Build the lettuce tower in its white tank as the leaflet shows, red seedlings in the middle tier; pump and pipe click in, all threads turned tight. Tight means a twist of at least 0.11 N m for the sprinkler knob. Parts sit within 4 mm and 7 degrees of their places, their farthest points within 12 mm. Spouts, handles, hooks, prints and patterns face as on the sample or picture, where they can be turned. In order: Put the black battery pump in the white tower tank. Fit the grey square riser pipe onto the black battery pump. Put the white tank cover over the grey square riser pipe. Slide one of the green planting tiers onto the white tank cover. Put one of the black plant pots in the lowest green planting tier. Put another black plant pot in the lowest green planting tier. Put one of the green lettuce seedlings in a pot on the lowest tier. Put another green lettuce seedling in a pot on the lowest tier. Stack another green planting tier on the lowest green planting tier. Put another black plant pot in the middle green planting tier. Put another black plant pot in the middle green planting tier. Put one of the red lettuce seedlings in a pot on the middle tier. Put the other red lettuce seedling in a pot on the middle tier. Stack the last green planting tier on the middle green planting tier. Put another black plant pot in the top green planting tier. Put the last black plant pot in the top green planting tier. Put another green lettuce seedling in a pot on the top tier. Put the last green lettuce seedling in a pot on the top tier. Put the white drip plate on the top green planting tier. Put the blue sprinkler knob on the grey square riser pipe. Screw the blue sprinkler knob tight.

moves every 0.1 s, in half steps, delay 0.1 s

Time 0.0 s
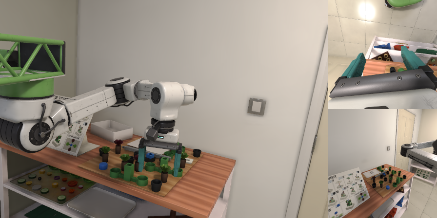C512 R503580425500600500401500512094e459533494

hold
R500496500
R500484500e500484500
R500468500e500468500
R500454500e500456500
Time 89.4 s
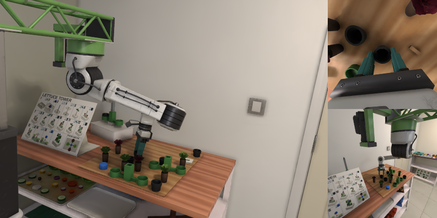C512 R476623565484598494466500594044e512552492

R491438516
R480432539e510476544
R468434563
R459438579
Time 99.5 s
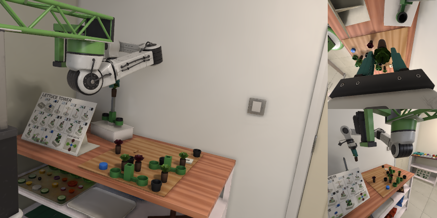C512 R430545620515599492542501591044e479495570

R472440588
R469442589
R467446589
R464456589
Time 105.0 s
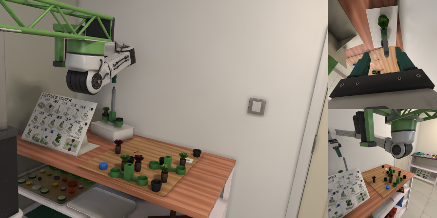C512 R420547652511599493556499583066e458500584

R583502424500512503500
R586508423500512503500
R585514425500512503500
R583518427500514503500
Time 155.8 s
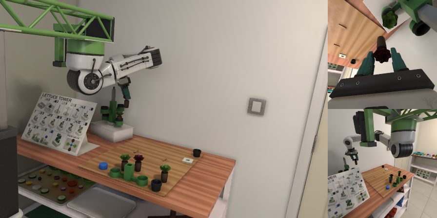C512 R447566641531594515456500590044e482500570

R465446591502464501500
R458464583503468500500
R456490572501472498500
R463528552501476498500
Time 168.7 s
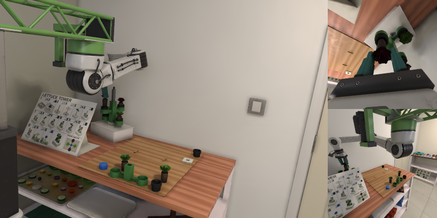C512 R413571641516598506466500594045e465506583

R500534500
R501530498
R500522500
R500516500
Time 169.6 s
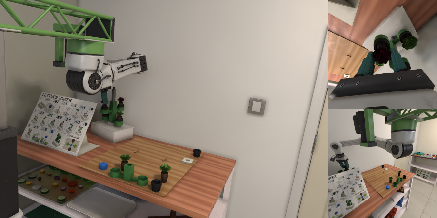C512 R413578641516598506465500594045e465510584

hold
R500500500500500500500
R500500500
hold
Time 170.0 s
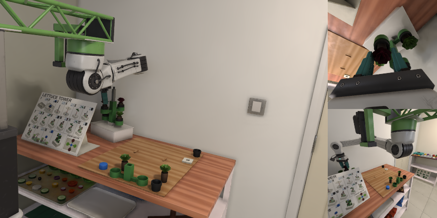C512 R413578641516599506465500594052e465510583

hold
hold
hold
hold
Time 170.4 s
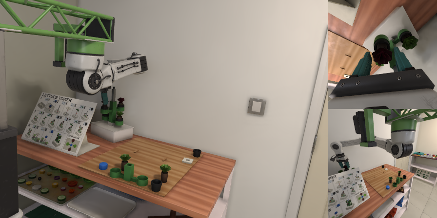C512 R413578641516599506465500594060e465510583

hold
R498484499
R495470497500502500497
R497454483499504502500
R503446468498506503500
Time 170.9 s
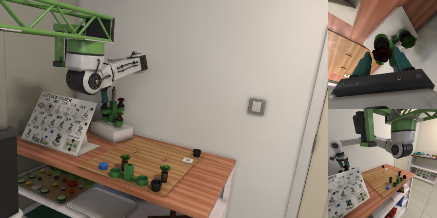C512 R413574640516599505466500594060e466507583

R517452441498510506497
R530468416497512508500
R540484401497512508497
R543494398497512508500
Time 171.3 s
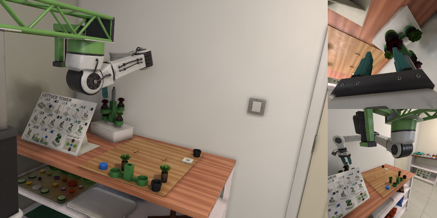C512 R417566627512599503473500596050e478502573

R544504396497514508500
R544508396497514508500
R545514397498516510500
R544516399498516510500
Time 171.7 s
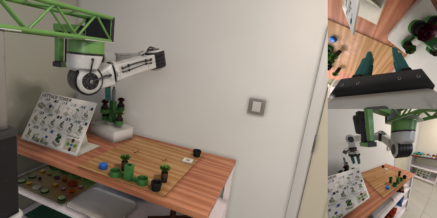C512 R426567605506600501483500598050e494502557

R544518399498516510500
R543520401499516509500
R545522402499516509500
R545524405498514510500
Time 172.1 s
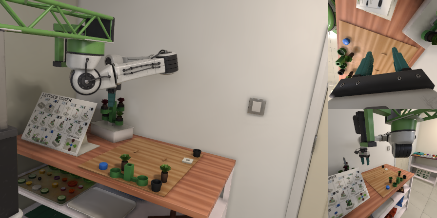C512 R435570586500600501493499600050e504504542

R545526405498516510500
R544528403499516509500
R544528403499516509500
R545530405500516510500
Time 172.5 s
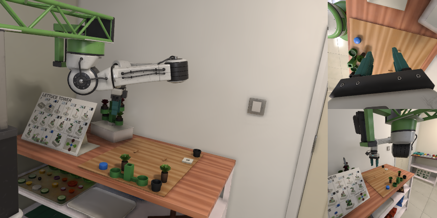C512 R445577563492600501506500600050e515512508

R544532406500516510500
R543534408501514508500
R545538409500514507500
R545540409500514507500
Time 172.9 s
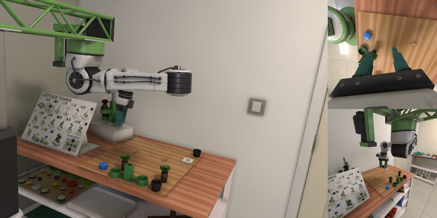C512 R455584543485599503517499598050e511521471

R543542411501514508500
R543544411501514508500
R542550412500514507500
R542556417501514506500
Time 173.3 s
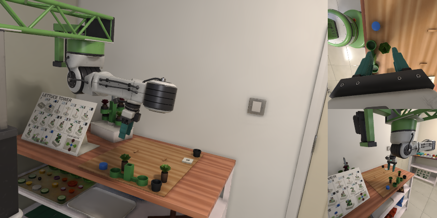C512 R463592527480598506526500596050e496527444

R536560428501512506500
R530562440501510506500
R519554462500506503500
R508540481
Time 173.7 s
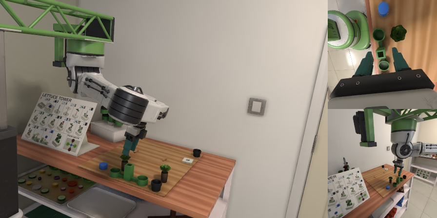C512 R471606510476597509535500593050e474534424

R502520494500502500500
R501506498
hold
hold
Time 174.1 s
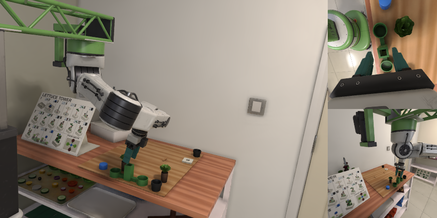C512 R472610508476596510537500593050e473535423

hold
hold
R499510502500498500500e500514503
R499524502
R499536502
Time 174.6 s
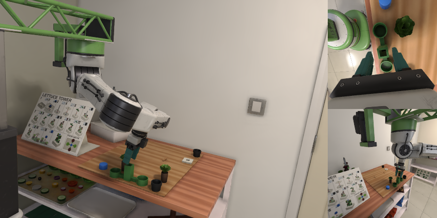C512 R472612509475596510536500593050e473536424

R500542500
R500536500
R500524500
R500512500
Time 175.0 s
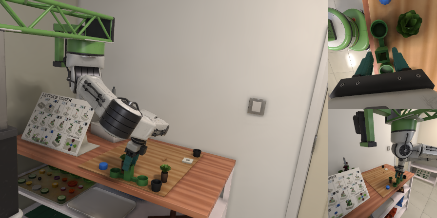C512 R472620509475596509536500593050e473542425

hold
hold
R500498500500500500478
hold
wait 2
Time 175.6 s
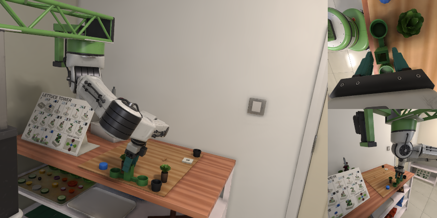C512 R472620509475596509536500593050e473542425

hold
hold
hold
hold
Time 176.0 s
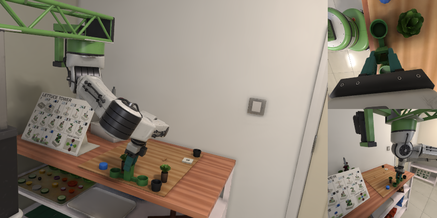C512 R472620509475596510536500593032e473542425

hold
R500500500500500500496
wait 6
R500484500
R500464500
R500436500e501464496
R499414502500502500500e501454496
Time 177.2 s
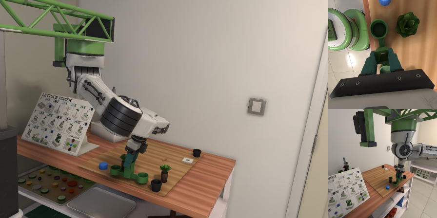C512 R472613509475596509536500593032e473538424

R493404517500504500500e515450506
R486404537499504502500
R481408558499504502500
R476414572500504500500
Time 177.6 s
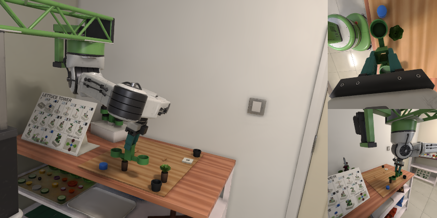C512 R469593516476597509538501592032e481527428

R472420581502504501500
R470426584502506501500
R471430587502506501500
R469432589500506500500
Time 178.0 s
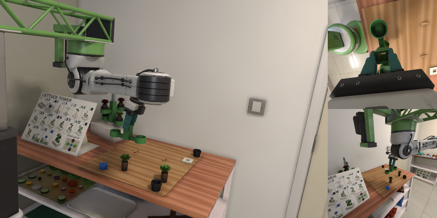C512 R464579531476597510542501591032e494520442

R470434591500506500500
R470436591502506501500
R468438590502506501500
R469438593502506501500
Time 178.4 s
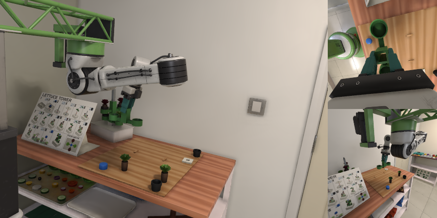C512 R457563553476596511546501589032e509504473

R468440595501506498500
R468442595501506498500
R466444596502506501500e502466612
R468446597502506501500e500486615
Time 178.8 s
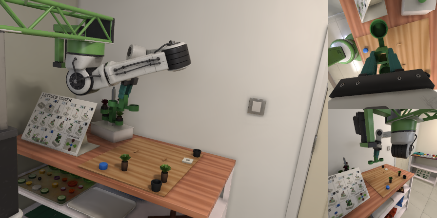C512 R450550573477597513550501587032e511494498

R468448597500506500500e496498617
R467450599500506500500e487500616
R467450599501506498500e477492609
R467452599501506498500e473500608
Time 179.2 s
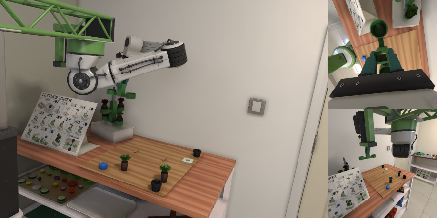C512 R443540595478597513554501584032e508493523

R466456601503506500500e465498602
R466460601502506501500e456492597
R465460602e450500599
R465464605501506498500e444502597
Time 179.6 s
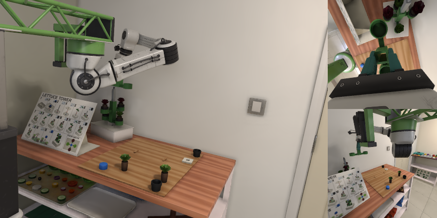C512 R435531616478597514557501582032e499492545

R465472605501506498500
R465476605503506500500
R466488608502504501500
R467504606500504500500
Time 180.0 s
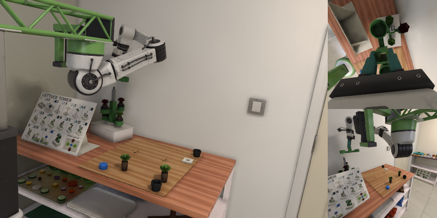C512 R428526639478597515560501580032e484492564

R470530591501504498500
R478548570503504500500
R490552542503504500500
R497542518
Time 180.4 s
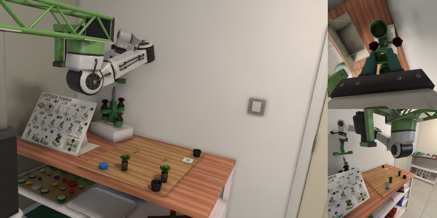C512 R422534654479597516562501578032e473497575

R502524504
hold
hold
hold
R498508499
